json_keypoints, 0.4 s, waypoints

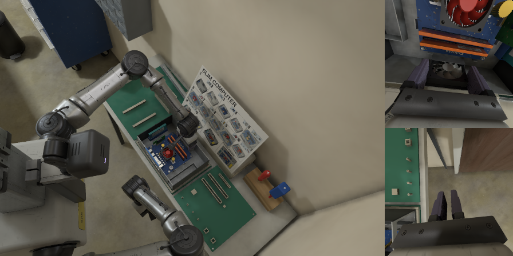R 323 -67 99, 31 -48 -82, -84 -54 0, 13. L 524 244 75, 0 0 -100, -43 90 0, 79. Base. Camera 359 -243 1254, 16 42 -90, 98 -20 8
{"right": {"points": [285.4, -8.5, 197.0, 336.5, -57.7, 98.8, 309.1, -75.4, 98.8]}, "left": {"points": [523.7, 244.6, 194.8, 502.6, 289.3, 74.8, 545.1, 199.7, 74.8]}, "base": [0.0, 0.0, 0.000]}

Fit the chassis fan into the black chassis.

{"right": {"points": [285.5, -8.5, 197.1, 336.6, -57.7, 98.9, 309.2, -75.4, 98.9]}, "left": {"points": [523.7, 244.6, 194.7, 499.4, 296.0, 74.6, 548.3, 193.0, 74.8]}}
